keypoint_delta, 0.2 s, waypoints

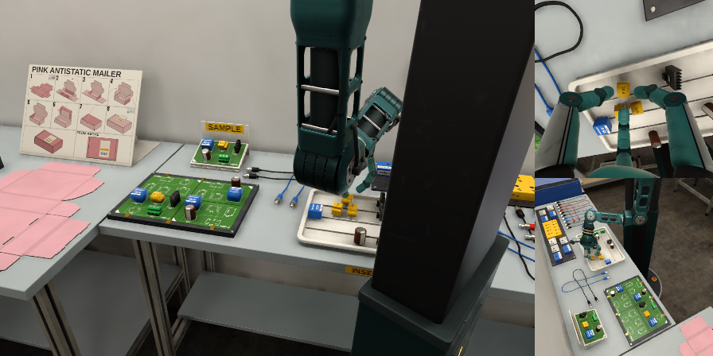R 204 480 810, 0 100 0, 49 0 -87, 35, tips 0 -26 152, 22 13 152, -22 13 152. Base. Camera 534, 0 49 87, 100 1 0

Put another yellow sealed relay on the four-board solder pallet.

R500515500500500500500500500t500501500i499500500m500500500 B500500500
